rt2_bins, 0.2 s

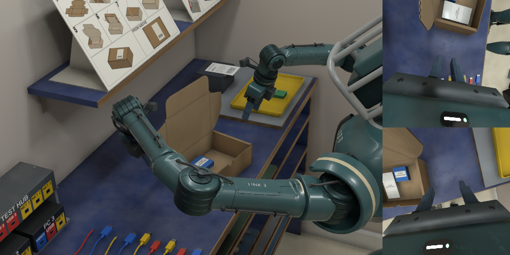R 510 -126 951, 32 4 -95, 12 -99 -1, 60. L 533 298 981, 0 -34 -94, -100 -2 0, 21. Base. Camera -375 1181 1851, 56 -64 -52, -77 -64 -4

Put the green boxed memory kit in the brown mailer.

0 138 85 127 129 130 132 116 128 128 128 128 128 128 205 128 128 128
